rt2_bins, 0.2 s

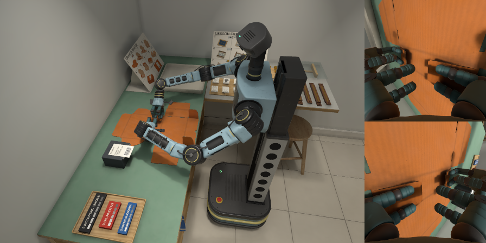R 569 -48 28, 0 70 -72, 1 72 70, 34, tips 19 -25 110, 19 25 110, -19 24 109, -19 -25 109. L 569 39 29, 0 -70 -72, 0 72 -70, 32, tips 19 24 109, 19 -24 109, -19 -24 109, -19 24 109. Base. Camera 212 992 1027, 14 -72 -68, -99 -16 -3

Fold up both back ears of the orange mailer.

0 128 128 151 111 128 128 178 128 128 128 128 128 128 128 128 128 128 128 128 127 128 152 145 129 128 179 128 128 128 128 128 128 128 127 129 128 129 129 128 128 128
